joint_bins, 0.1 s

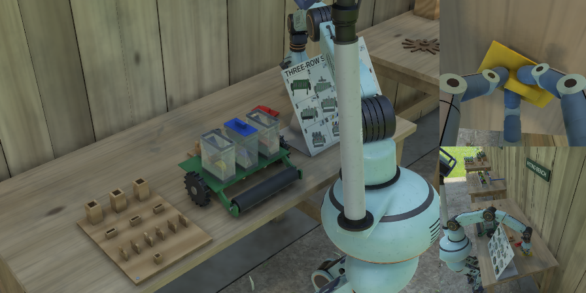R joints 46 55 56 7 63 -12, 442 -483 48, 1 0 -100, 79 -61 1, 12, tips 0 -13 145, 13 7 146, -12 7 146. Torso joints 264. Base. Camera -474 1274 1054, 50 -67 -55, -82 -57 -4

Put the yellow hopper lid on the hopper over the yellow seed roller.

126 113 143 128 127 128 0 128 128 128 128 128 128 128 128 128 128 128 128 128
